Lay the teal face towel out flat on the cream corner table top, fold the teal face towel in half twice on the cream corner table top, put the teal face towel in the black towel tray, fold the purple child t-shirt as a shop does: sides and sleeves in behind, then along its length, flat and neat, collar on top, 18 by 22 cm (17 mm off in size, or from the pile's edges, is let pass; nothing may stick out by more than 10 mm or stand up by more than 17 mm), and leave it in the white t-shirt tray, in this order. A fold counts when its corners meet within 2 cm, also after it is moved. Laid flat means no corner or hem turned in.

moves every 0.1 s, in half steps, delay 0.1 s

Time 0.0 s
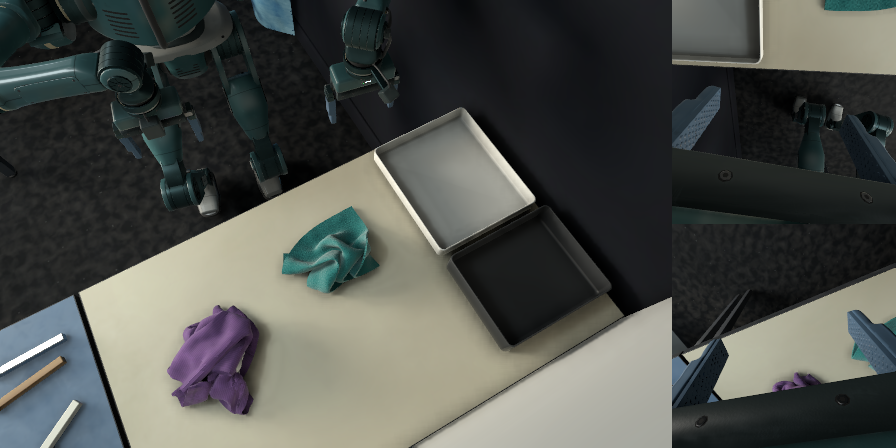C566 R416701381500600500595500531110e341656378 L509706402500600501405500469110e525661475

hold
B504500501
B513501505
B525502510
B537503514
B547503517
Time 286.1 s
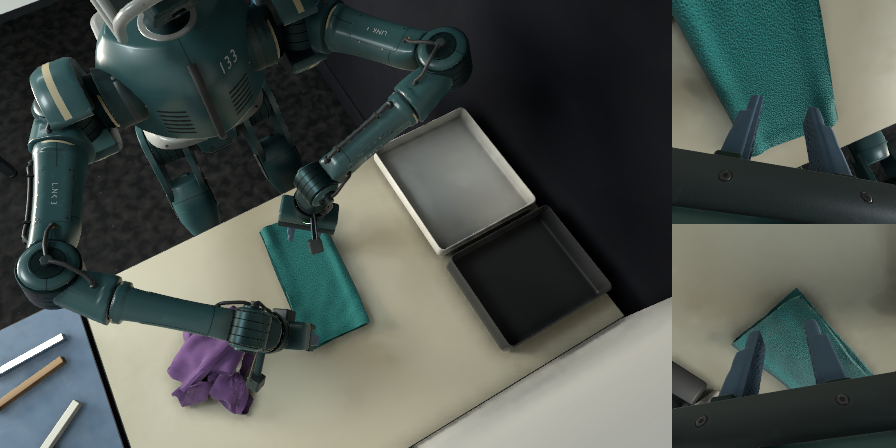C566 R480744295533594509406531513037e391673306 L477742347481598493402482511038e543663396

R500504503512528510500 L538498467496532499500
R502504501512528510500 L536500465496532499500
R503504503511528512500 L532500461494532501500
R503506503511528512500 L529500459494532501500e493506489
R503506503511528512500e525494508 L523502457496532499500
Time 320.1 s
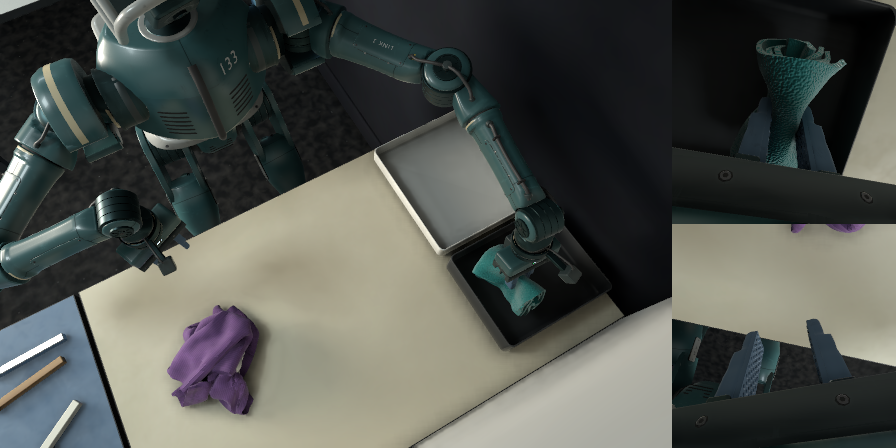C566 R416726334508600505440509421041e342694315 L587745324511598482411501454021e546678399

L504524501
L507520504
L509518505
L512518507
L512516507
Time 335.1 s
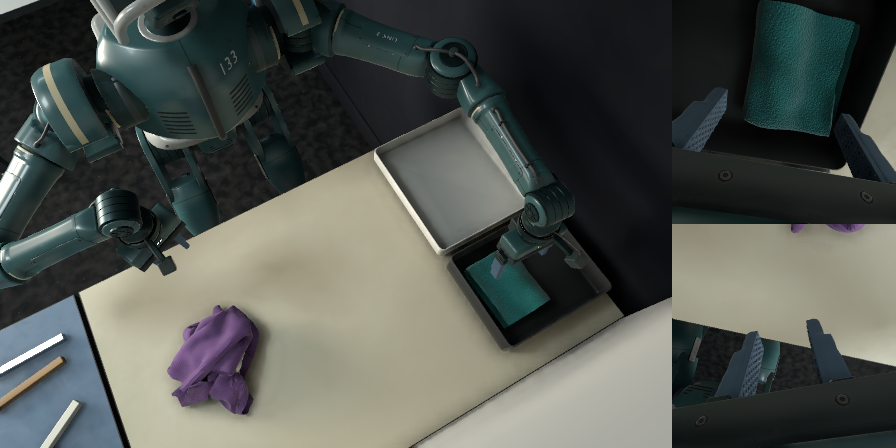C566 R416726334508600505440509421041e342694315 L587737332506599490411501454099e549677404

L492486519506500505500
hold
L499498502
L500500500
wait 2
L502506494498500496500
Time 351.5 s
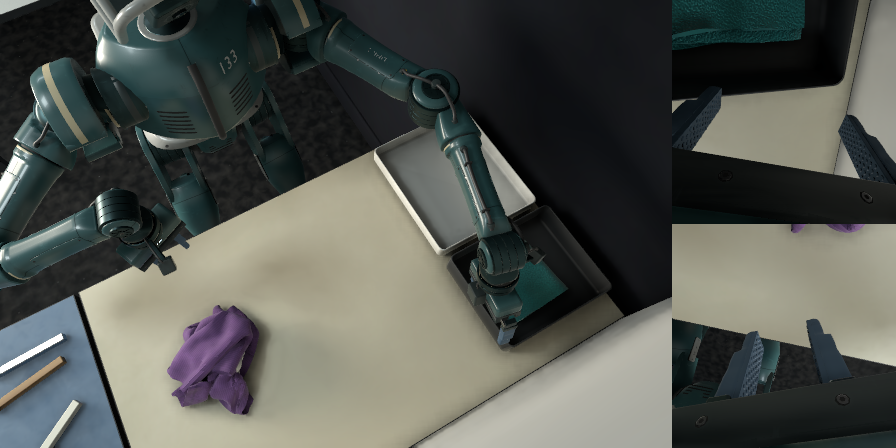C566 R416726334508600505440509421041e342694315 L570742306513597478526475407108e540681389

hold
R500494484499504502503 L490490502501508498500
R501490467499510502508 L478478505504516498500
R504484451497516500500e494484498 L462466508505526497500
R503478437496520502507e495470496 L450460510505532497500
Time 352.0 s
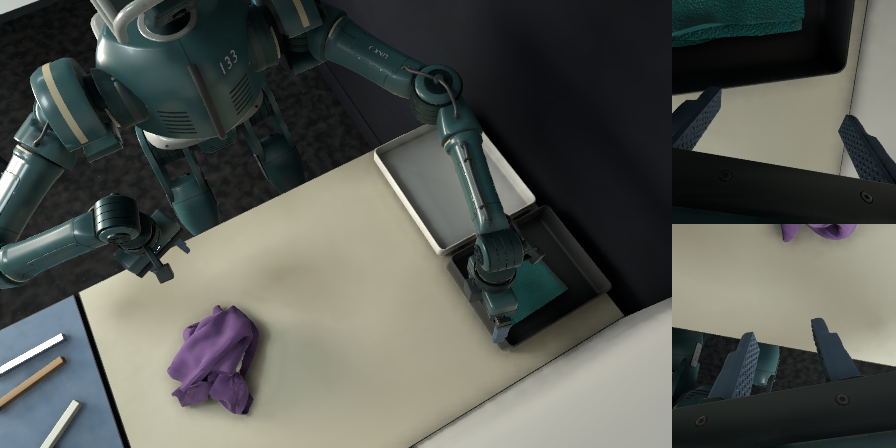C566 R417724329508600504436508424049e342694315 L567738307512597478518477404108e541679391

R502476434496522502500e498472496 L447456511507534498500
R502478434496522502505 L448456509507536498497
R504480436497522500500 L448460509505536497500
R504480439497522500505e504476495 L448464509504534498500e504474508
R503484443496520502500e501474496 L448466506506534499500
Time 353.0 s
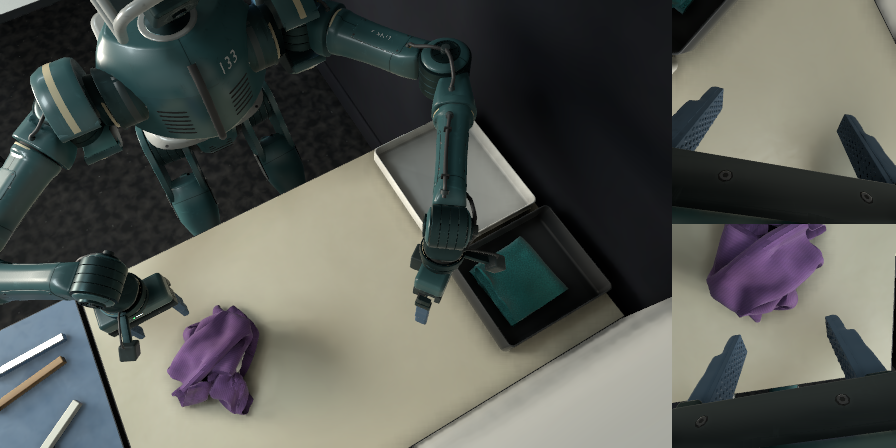C566 R419715297506600496411504454073e345684312 L539720311504598483452486413105e543669396

R508500465496514499500 L452494502503536497500
R507500467498514499503 L452496502504534498500
R507500467498514499500 L450496500503534500500
R507500467497514497503 L450496500501536498500
R507500467497514497500 L453496503503536497500
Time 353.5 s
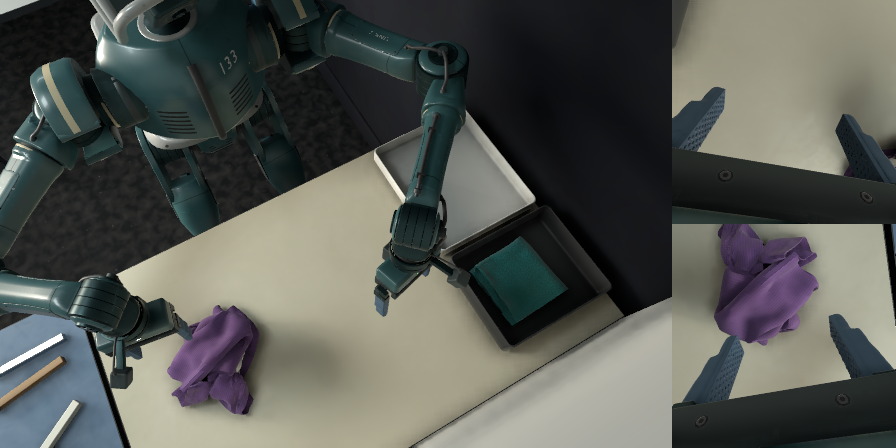C566 R421715288507600493406504466082e348684311 L525719311500599484426489434102e542668394

R507502467497514497503 L452496502503536497500
R508502468498514499500 L452496499501534498500e489490488
R508500468498514499500 L453496500501534498500
R507500469497512497500 L452496502501536498500
R507500472497512497505 L450496500501536498500
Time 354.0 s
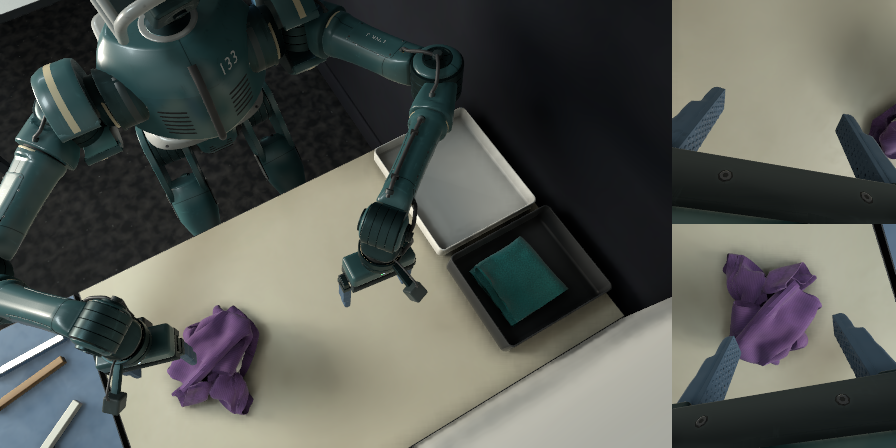C566 R423716278507599490402505479085e352685309 L512718312497599486408492463102e539667390

R507500472497512497500 L452496499501534498500
R507500472498512499500 L454496499501534498500
R506500474498512499500 L454498499501536498500
R506500474497512497504 L452498499500536500500
R505502475497512497500 L453498497500536500500
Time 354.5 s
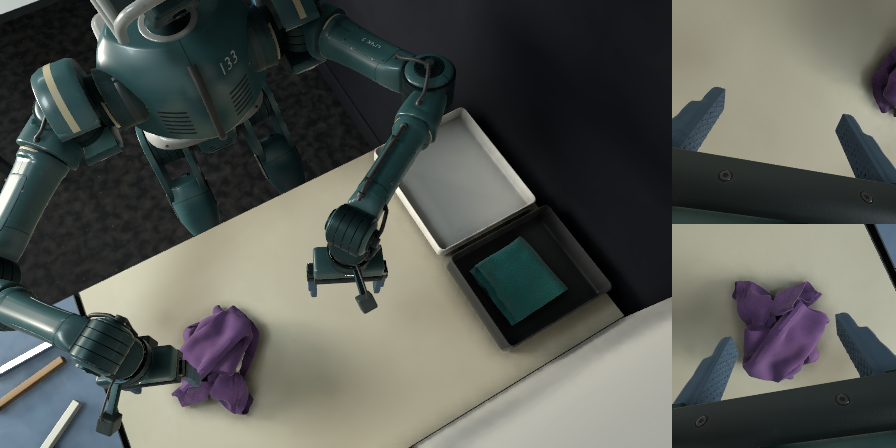C566 R425716271508599487401506490094e355684308 L498717312494599489400494496102e535667386

R506502477498510499500 L454498499500534500500
R507502479498508499500 L454498496498534499500e481494482
R505502481497510497503 L454498496498536499497
R504504483497510497500 L454498496498536499500
R504504483498508499500 L454500496498534499500
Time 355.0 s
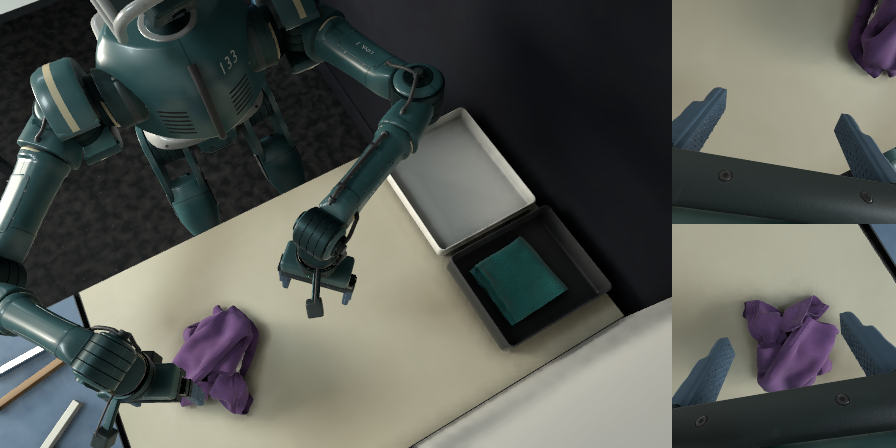C566 R426716265508598484400508500097e358684308 L485716311491599490405495530099e530666380

R504502485498508499500 L455500494498534499500
R503502487500508497500 L455498494498536499500
R505504488500506497500 L454498493498536499500
R503504490498506499503 L457500493498534499500
R502504494497506497500 L457500493498534499500
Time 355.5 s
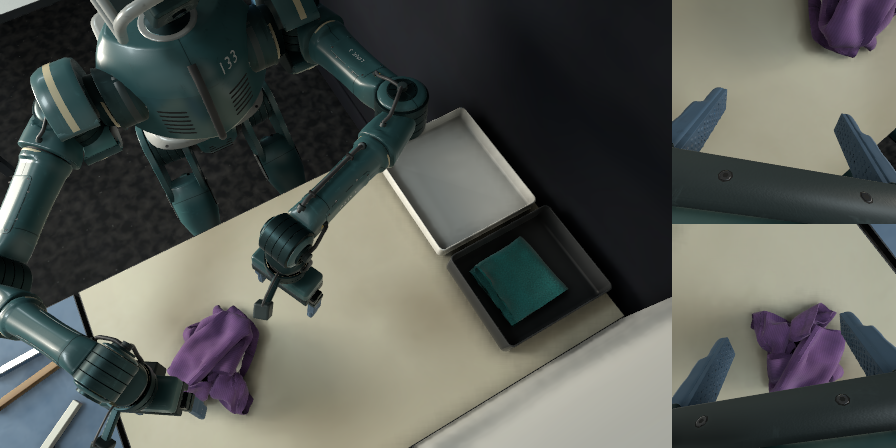C566 R427717261509598483401510507098e360684307 L473716309490599492420496560099e523667375

R501504496497506497500 L457500493498534499500
R501502496 L464500493497528500500e476496485
R500502497500502500500 L475500495499520502500
L490498497500510500500
R500500500
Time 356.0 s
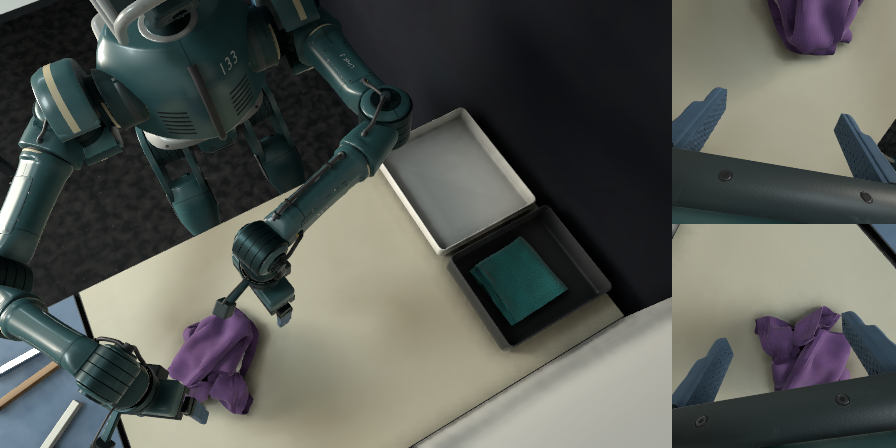C566 R428718260509598481401511510100e360685307 L463716308488599494438497579099e517667370

L500500500
hold
R500500500500500500497
R494502501501494498500 L503500503499500502500
R487504503503486497493 L507498504497502503500
R481508505503478497500 L509498505498502506500
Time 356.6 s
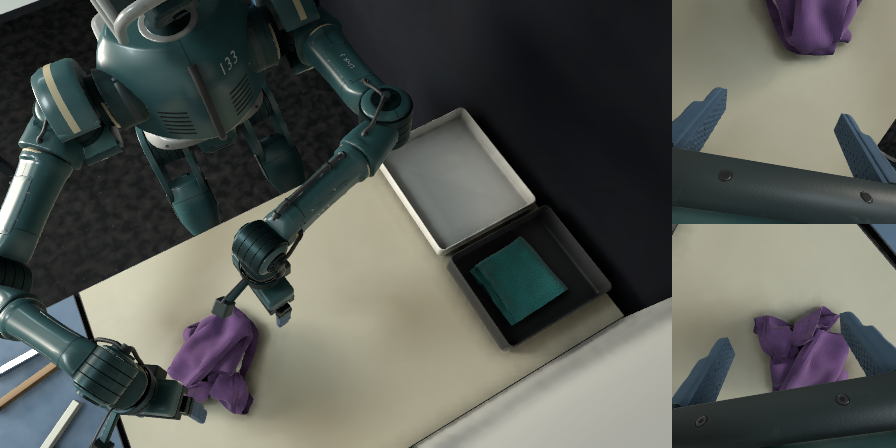C566 R427718260511598482401512507093e360685307 L464716308487599493439498579099e517667370

R476510506504470495494 L509498508496502507497
R475512505505468494500 L512496507495502506500
R475514505505468494495 L514496509495502506500
R476514506504468495500 L512498510496502507500
R476514506502470494495 L514498509496502507500
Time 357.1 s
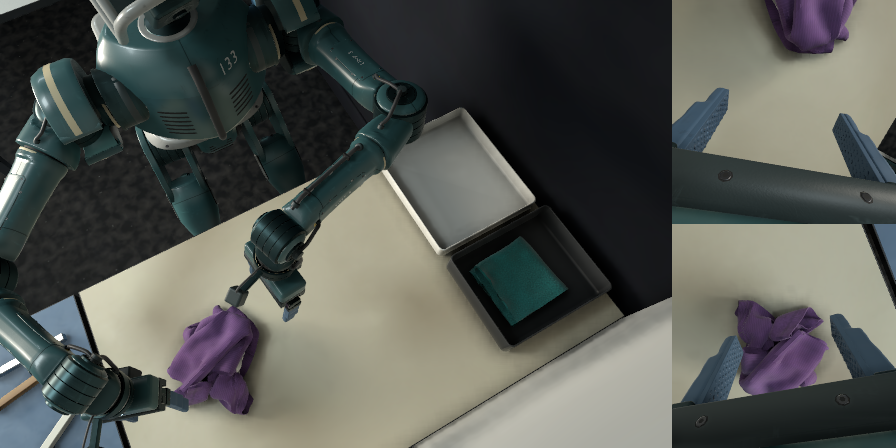C566 R420721262519598490404517480081e352687310 L467715310481598489440497580096e523669374

R478512508501470493500 L512498507496502507500
R478514508502468491495 L511498509496502507497
R478516508502468491500 L514498509496502507500
R480516509502470491495 L514498509495502506496
R482514509499470492500 L512496507495502506500
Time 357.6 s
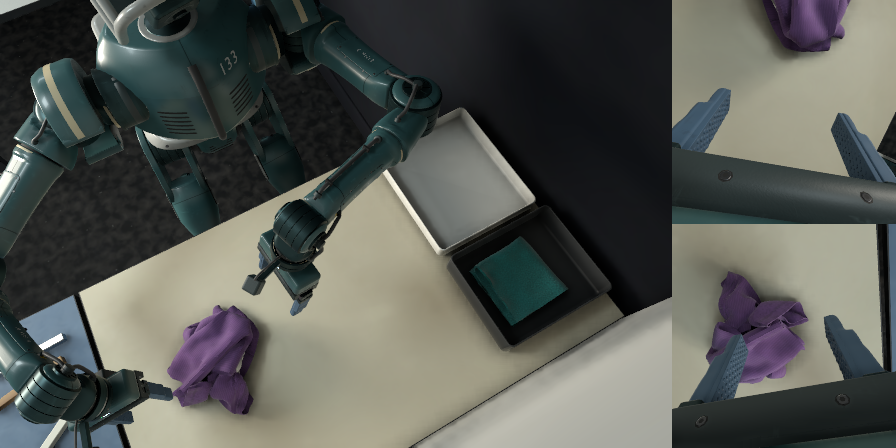C566 R415725264527596498414523455071e344689313 L470714312475596487442496581093e529671379

R482516509498470490496 L514496509496502507500
R485518511499468489500 L514498509496502507500
R487518513499470489496 L512498510495502506500
R488516511499470489500 L514496509495502506500
R490516512497470487496 L514496509496502507496
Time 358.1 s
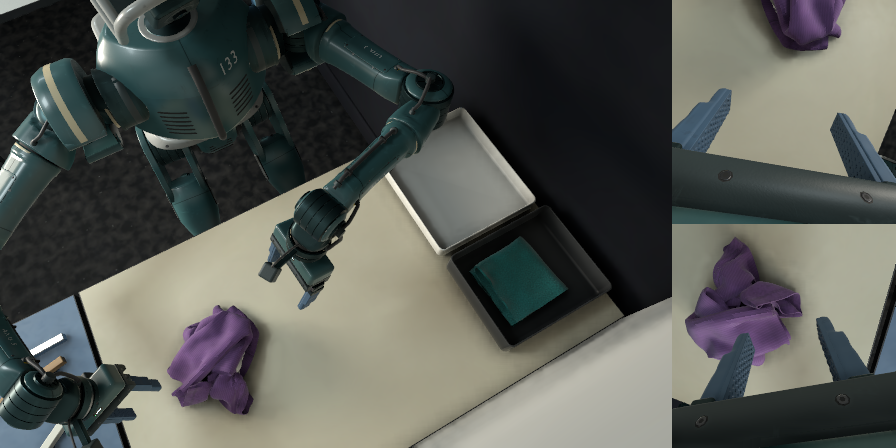C566 R410730267537593507436531430058e339692316 L474713315468593482444497583092e535674384

R490518512497470487500 L514498509496502507500
R490518512496470486495 L514498509496502505497
R490520512496472486500 L512498510496504505500
R490520512496472486497 L514498509495502506500e516502521
R491520514494472485500 L514498509495502506500
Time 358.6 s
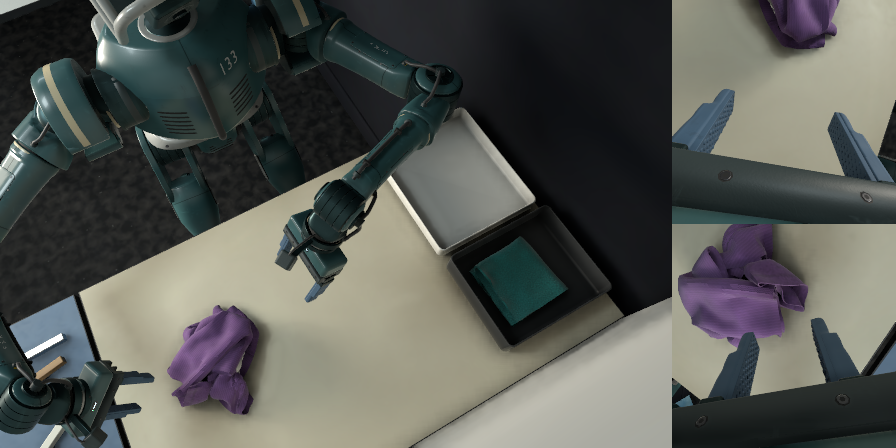C566 R407735270545588516462535414046e335694319 L478713317462590479446496584087e540676389

R491520514494472485496 L514496509496502507500
R491522514494474485500 L514496509496502507500
R493522512493474484496 L514498509496502505496
R491522514493474484500 L514498509496502505500
R491524514493474484497 L514498509495502506497
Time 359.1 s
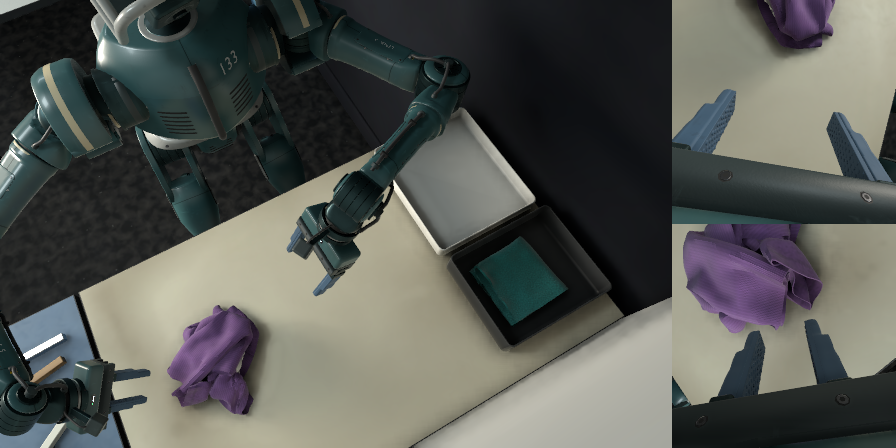C566 R405741274553581523491532406038e332697322 L482712319456587476448497585083e544678395

R493524512491474482500 L515498510495502506500
R493524512490474481497 L514496511496502505500
R491524514490474481500 L514496509496502505500
R493524512491476482500 L514498509495502506500
R494520511494482485500 L512498507498502506500
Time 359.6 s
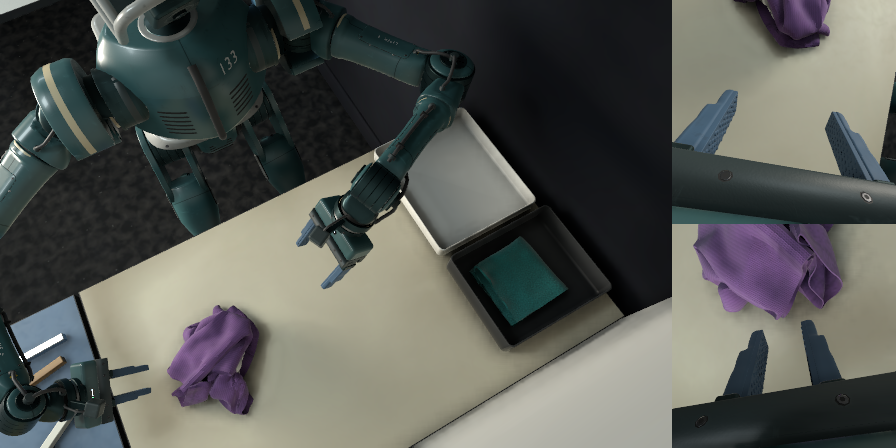C566 R403748278560574530520523405032e330700325 L486711322451583473450498586081e547681401

R496514507496488489500 L509498505
R497506503497494495500e498494499 L503500503499500502500
R499502502498498499497
R500500500500498500497
hold
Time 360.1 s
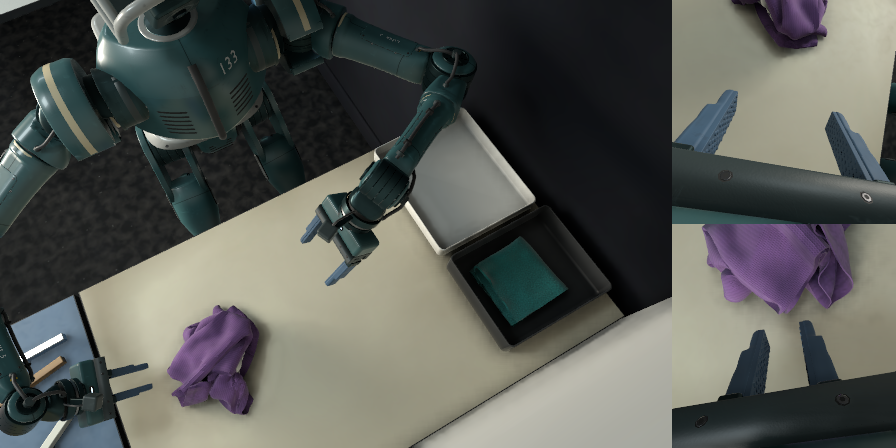C566 R402750279563571533529518406029e330700325 L487711323449582473450498587081e549682404

hold
hold
R505504504498500499500
R509510508497498497497
R514516514494494498500
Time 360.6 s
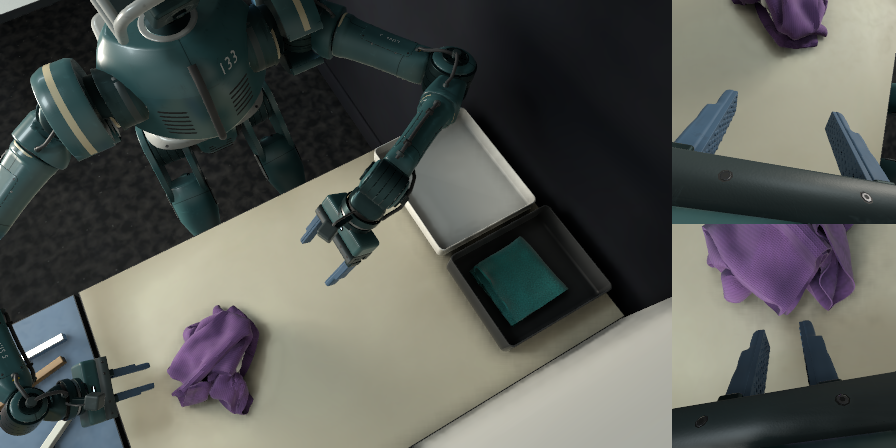C566 R403751279563570533530517406026e330701325 L487711323449582473450498587081e549682404

R520520517494492498500
R523522516494494498500
R524522515494494498500
R524522515494494498500
R524520515495494496500
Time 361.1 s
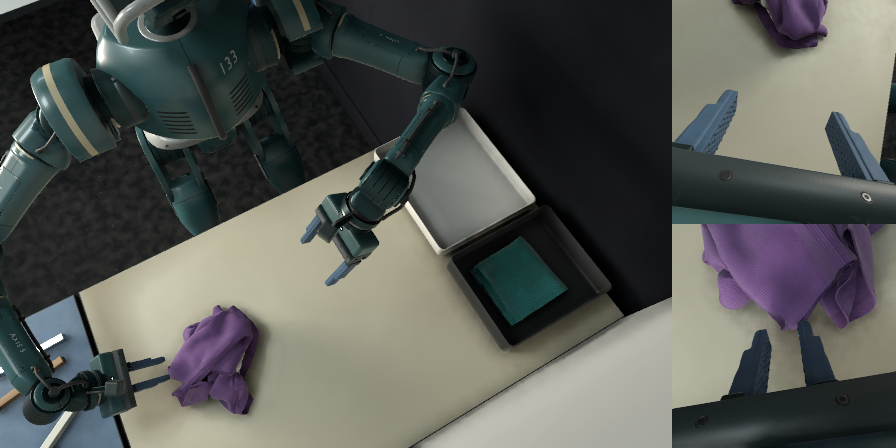C566 R408756284562571533536511407026e331703325 L487711323449582473450498587081e549682404

R521514512497496497500
R514510509498498499500
R507506504
hold
R500500500
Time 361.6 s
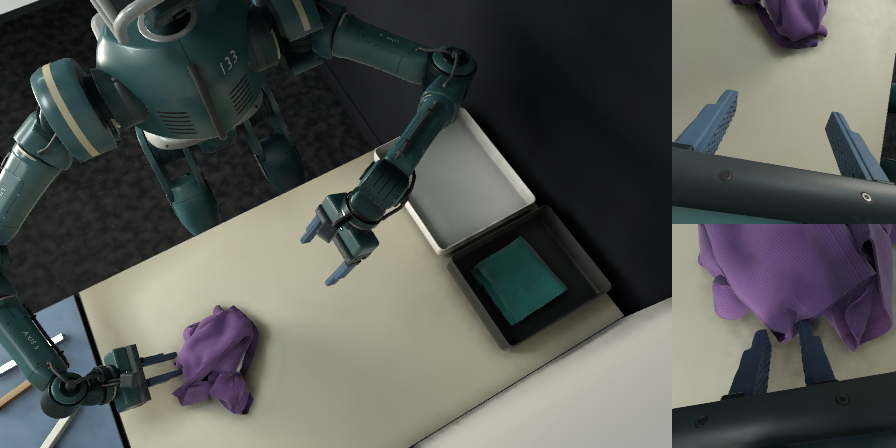C566 R412760286563571533539509408026e332705325 L487711323449582473450498587081e549682404

R500500500500500500474
hold
hold
hold
hold
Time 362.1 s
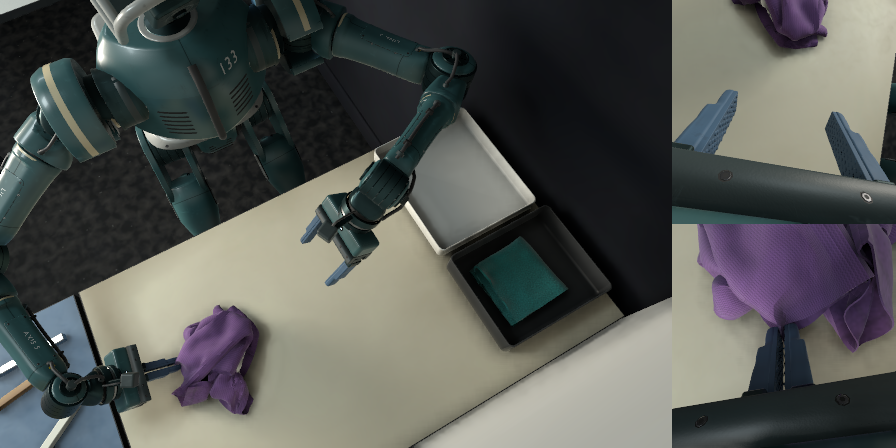C566 R413760286563571533539509408003e332705325 L487711323449582473450498587081e549682404

hold
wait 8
R502484501
R506464502
R507444504
R510430503
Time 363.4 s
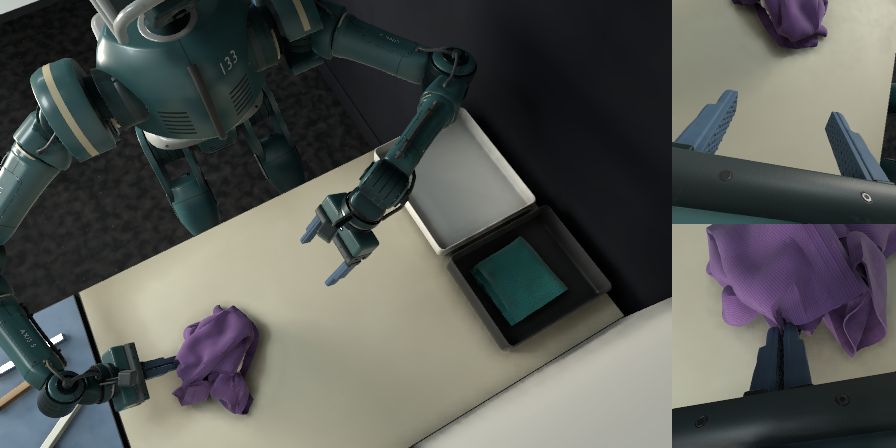C566 R413754286563571533539509408003e331704325 L487711323449582473450498587081e549682404

R512424505
R513424506
R513424506
R515424507
R516426508498498499500
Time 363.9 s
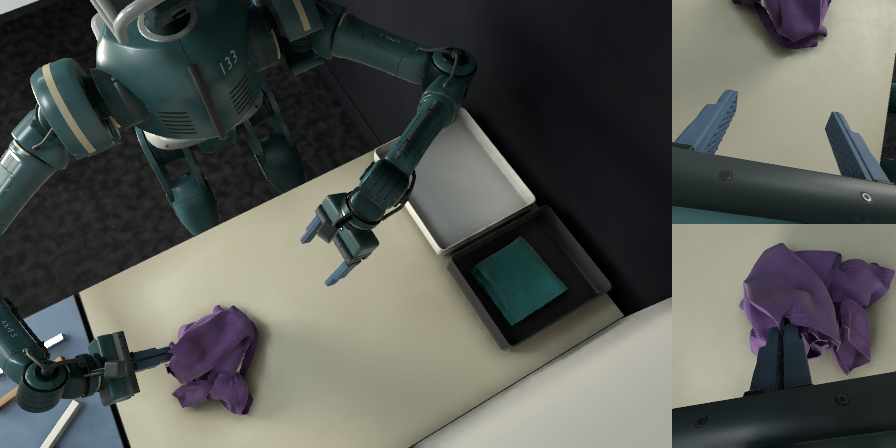C566 R417733288562571533539509408003e330698324 L487711323449582473450498587081e549682404

R518426507500498497500
R519426508
R519424508501498496500
R519424508499498494500
R519426508501498496500
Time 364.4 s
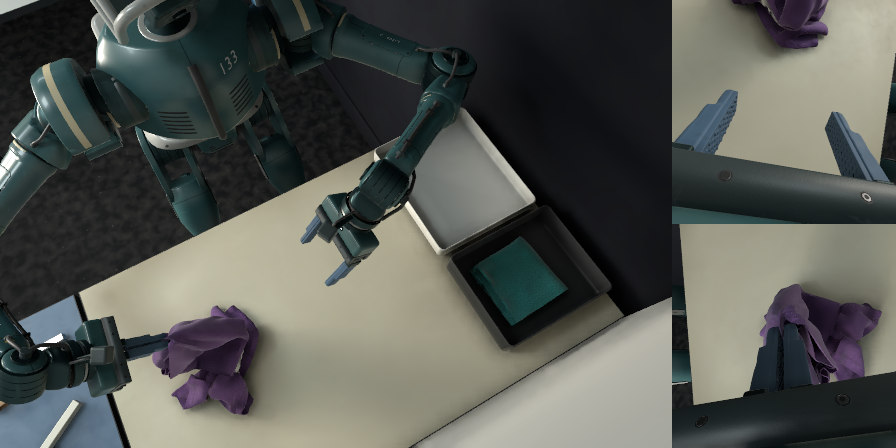C566 R422713290564569534540507409003e333694321 L487711323449582473450498587081e549682404

R521426509502498494500
R519426508501498493500
R516426508499498494500
R516424508501498496500
R516424508502498494500e520474485
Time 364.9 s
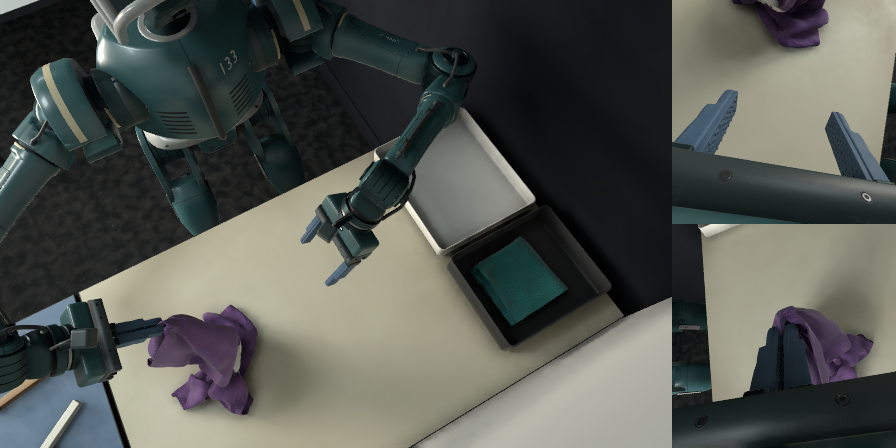C566 R427692292566566535542506410003e338690317 L487711323449582473450498587081e548682404

R513424506
R511422506501500496500
R511422506501498496500
R511424506499498494500
R511424506501500496500
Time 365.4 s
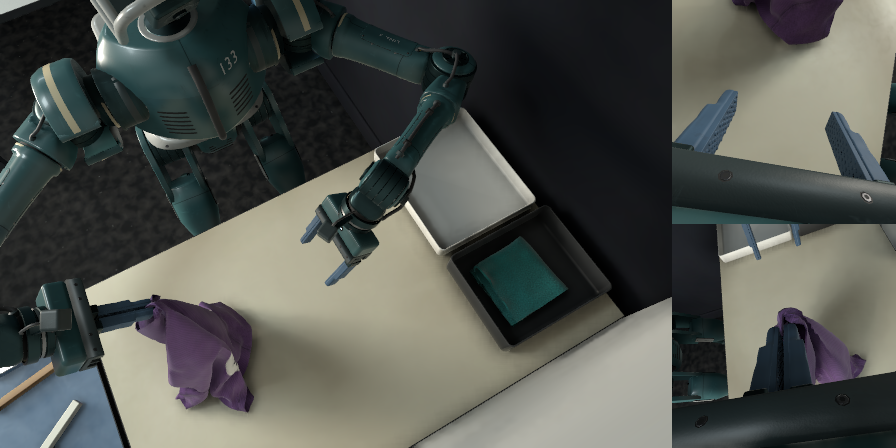C566 R430671294568563537544505410003e345683312 L487711323449582473450498587081e548682404

R511424506501500496500
R511422506501498496500
R509424505501498496500
R507424504501500496500
R507422504501500496500
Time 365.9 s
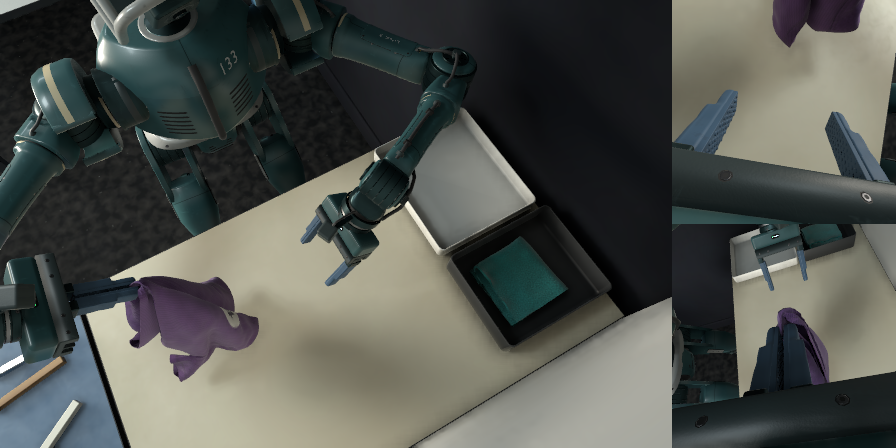C566 R433649296570560538545504411003e354673309 L487711323449582473450498587081e548682404

R507424504501500496500
R506440502501500496500
R503458503
R502478501
hold
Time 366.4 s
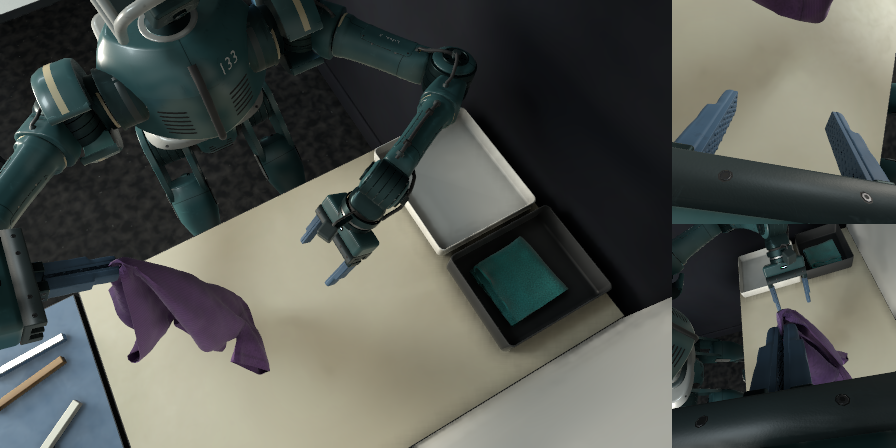C566 R434634296572558538545503411003e362662308 L487711323449582473450498587081e548682404

hold
hold
hold
hold
hold
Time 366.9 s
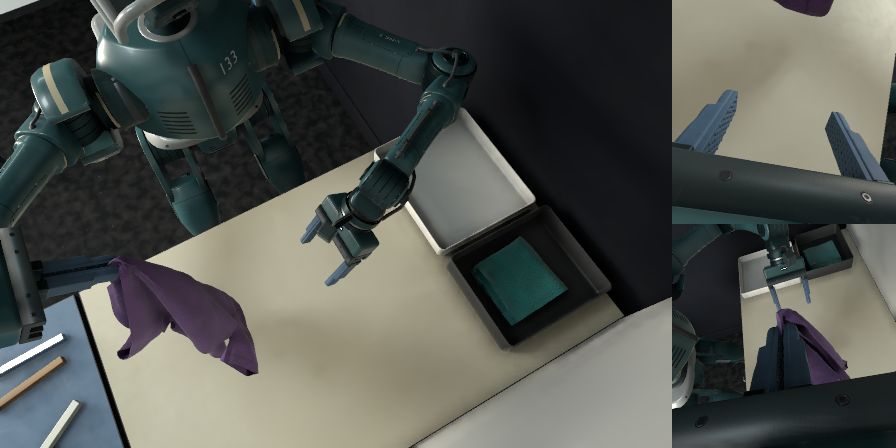C566 R434633296572558538545503411003e363661309 L487711323449582473450498587081e548682404

hold
hold
hold
hold
hold
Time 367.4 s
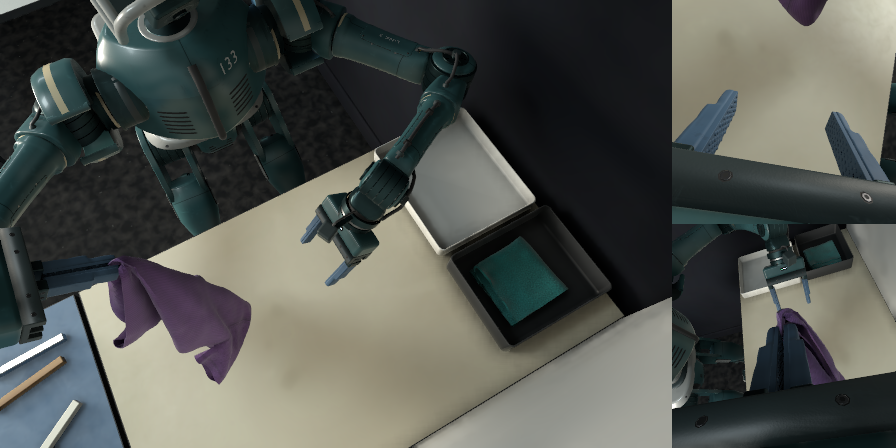C566 R434633296572558538545503411003e363661309 L487711323449582473450498587081e549682404

hold
hold
hold
hold
hold
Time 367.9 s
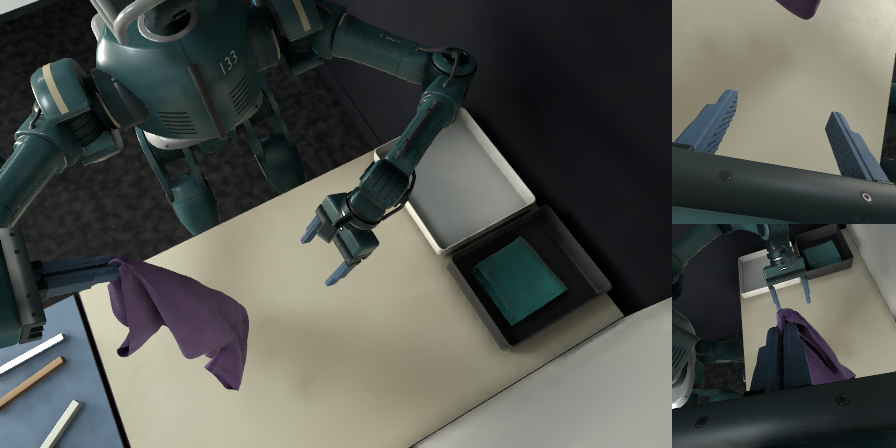C566 R434633296572558538545503411003e363661309 L487711323449582473450498587081e549682404

hold
hold
hold
hold
hold
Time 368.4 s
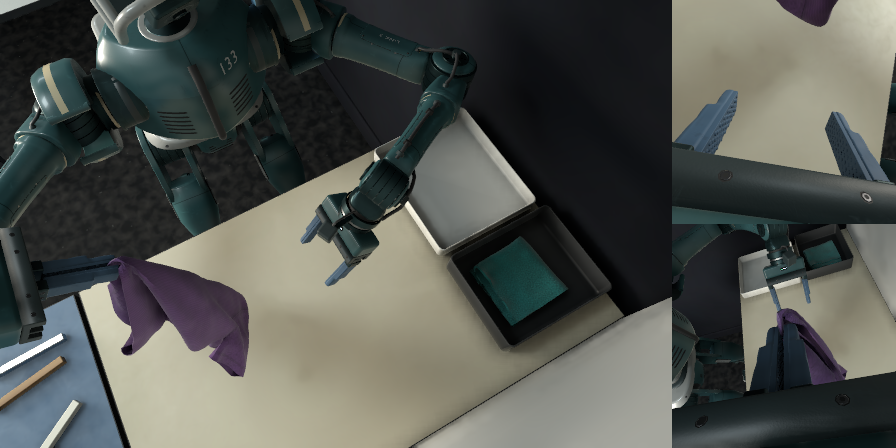C566 R434633296572558538545503411003e363661309 L487711323449582473450498587081e549682404

hold
hold
hold
hold
hold
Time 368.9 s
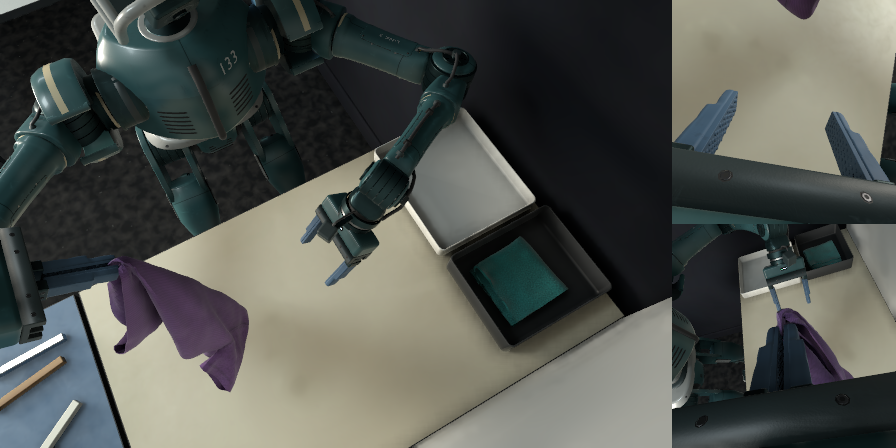C566 R434633296572558538545503411003e363661309 L487711323449582473450498587081e549682404

hold
hold
hold
hold
hold
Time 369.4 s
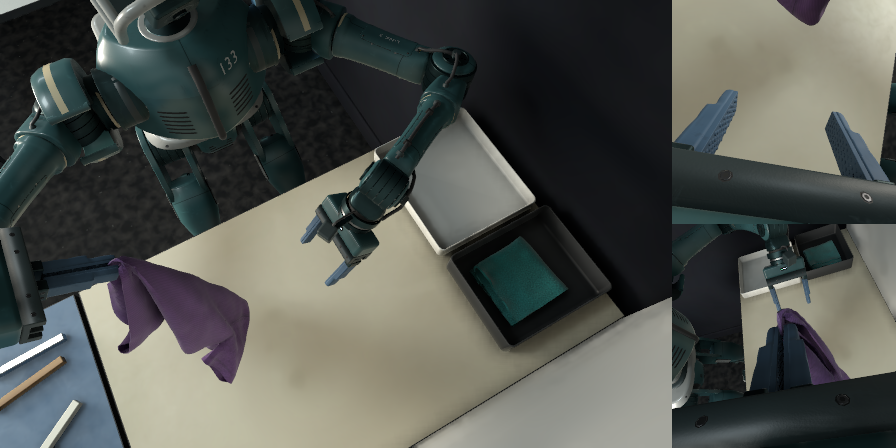C566 R434633296572558538545503411003e363661309 L487711323449582473450498587081e549682404

hold
hold
hold
hold
hold
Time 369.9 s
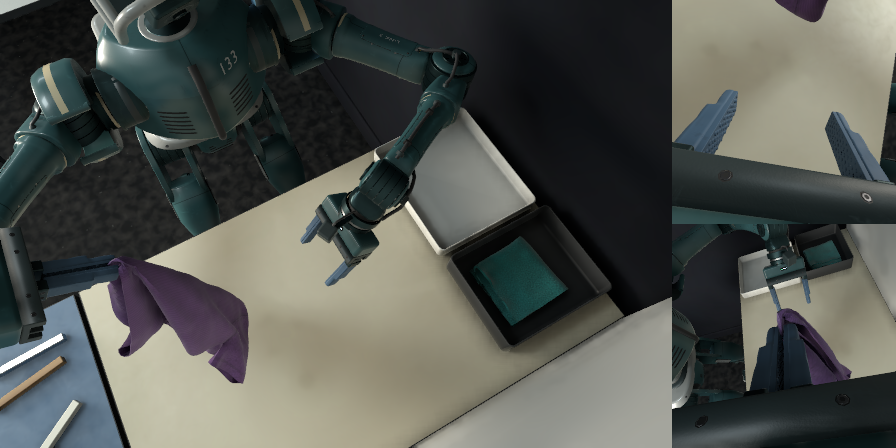C566 R434633296572558538545503411003e363661309 L487711323449582473450498587081e549682404

hold
hold
hold
hold
hold
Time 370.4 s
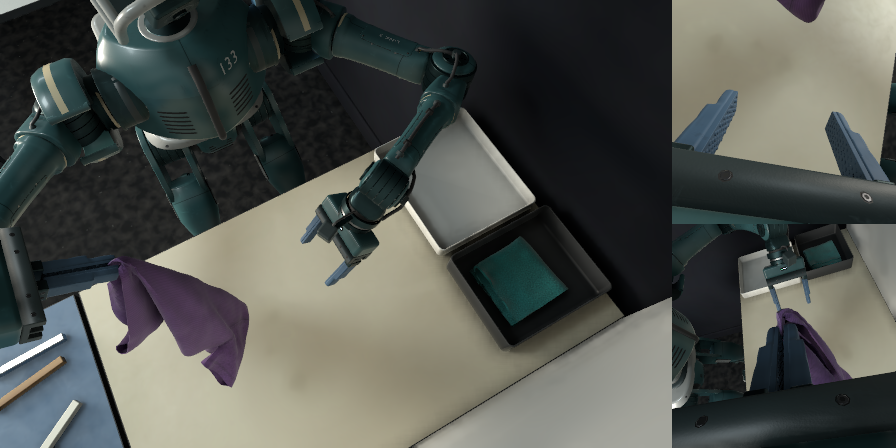C566 R434633296572558538545503411003e363661309 L487711323449582473450498587081e549682404

hold
hold
hold
hold
hold
hold
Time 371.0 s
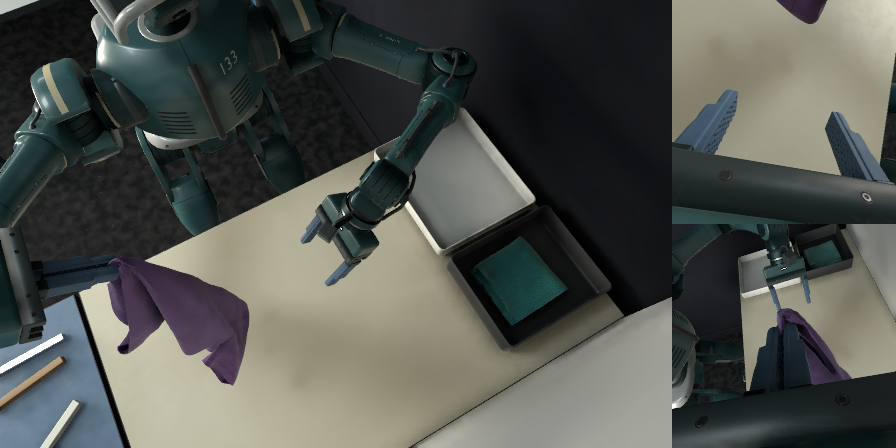C566 R434633296572558538545503411003e363661309 L487711323449582473450498587081e549682404

hold
hold
hold
hold
R502500501494496498500 L502502501500502503497
R502500504487494497500 L503502503499504504500
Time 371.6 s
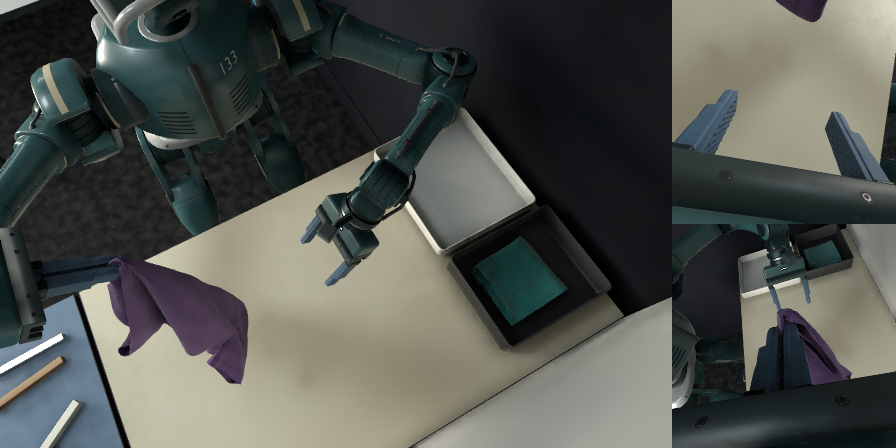C566 R434633296572558538545503411003e363661309 L487711323449582473450498587081e549682404

R505500509481492498500 L505504507499506504496
R507498511477490497500 L505506509499506507497
R507498511477488497500 L505506509500508510500
R508500512477486497500 L505506507498508509500
R507502514476486498500 L505506507498508509500
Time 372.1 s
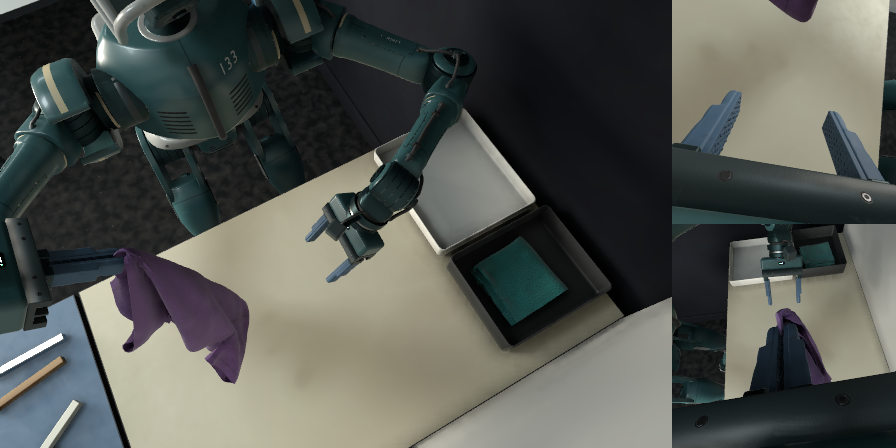C566 R435633298571562534551488415003e363660309 L489712325444579475454496589075e549685406

R507500514474486497500 L506506508498508509497
R507498511476488498500e493486505 L506508508498506509500
R507500511476488498500e486482507 L504508508498506509500
R505500512476486498500e493488505 L504506508498508509500
R505500512476486498500e504492501 L505506509498508509496
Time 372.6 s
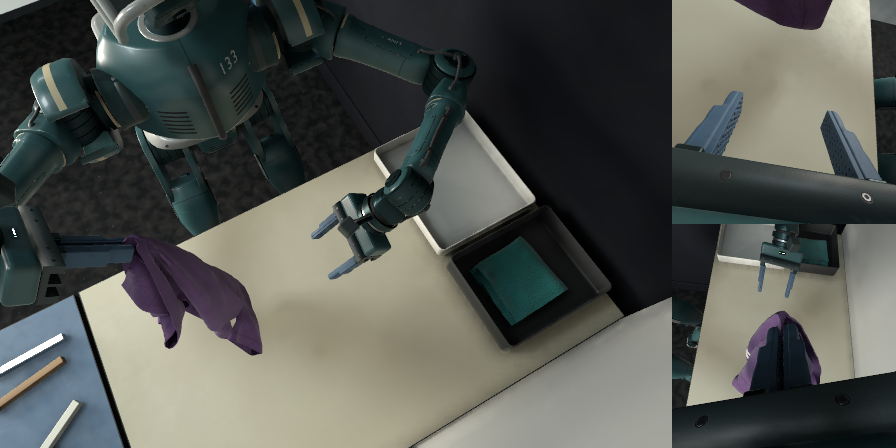C566 R437633302568568527561466429003e363657309 L490714327435573478462494592072e550689409

R507500511477486499500e504494501 L506506508498506509500
R507500514477486499500 L506506508497506510500
R507500511477486499500 L506506508497506510500
R507498511477484499500e502488504 L505508509498506509497
R508498512476484501500e501486506 L504506508498508509500
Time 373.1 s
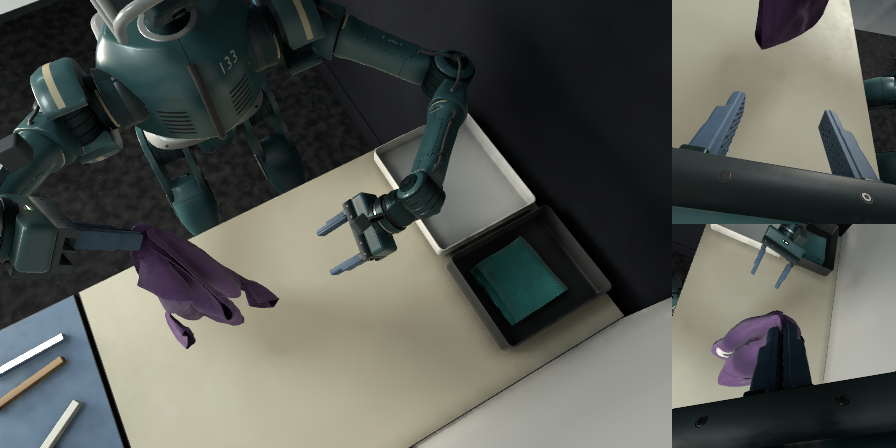C566 R439633305566573520570452447003e364656310 L492716329427566480469493595068e551692412

R505498512476484501500e502488504 L505506507498508509500
R505500512479484501500e499488504 L505506507497506510500
R507500511479486501500e494484508 L506506508497506510496
R507500511477486502500e498486506 L506506508497506510500
R505500512477484502500 L505506509498506509500
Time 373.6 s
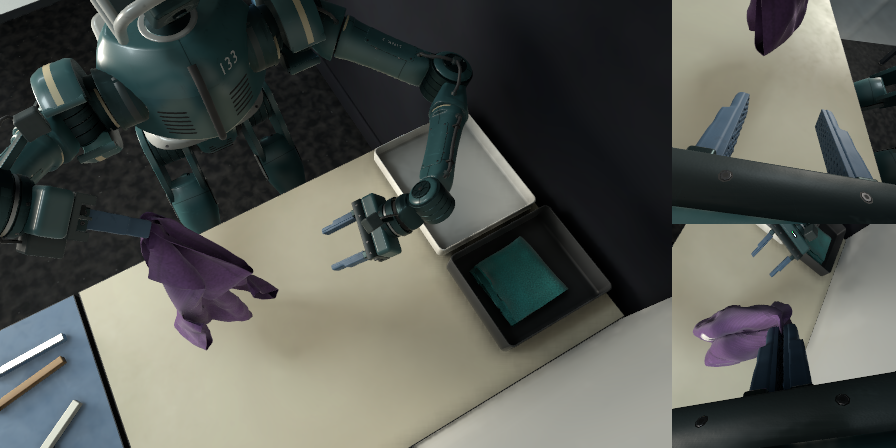C566 R441633308562577513577443470003e364652311 L493717331420558484476493597061e550696413

R508500512477484502500 L505508509498506509500
R508498512477484502500e502486507 L505506507497504510496
R507498514477482502500e502484507 L505506507495504509500
R505500512479482503500e503488505 L505506509495506509500
R507500511479484503500e501484506 L506508508497506510500
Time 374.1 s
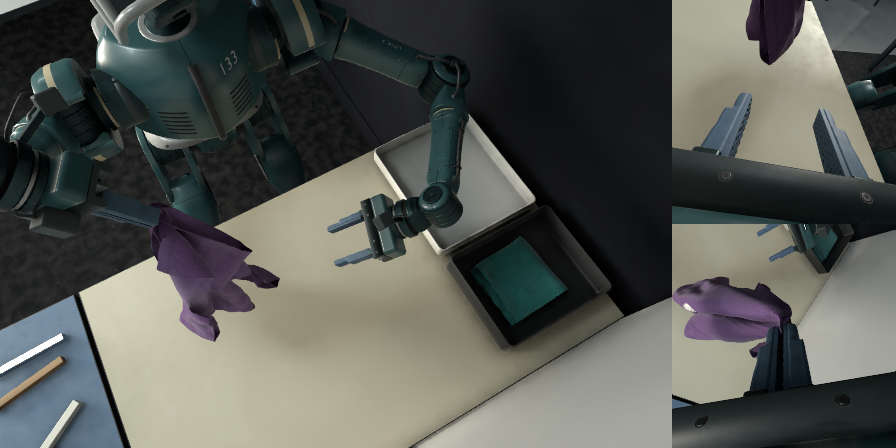C566 R443633312559580505581441495003e365648313 L495719334415550486481495598057e550700415

R508500512479484503500e498480509 L505506507497506510497
R507500514478482505500e501484508 L504506508495506509500
R505500512478482505500 L504506508497504510500
R507498511479484503500 L506506508497504510500
R507498511479482506500e505486507 L506506508495506509496
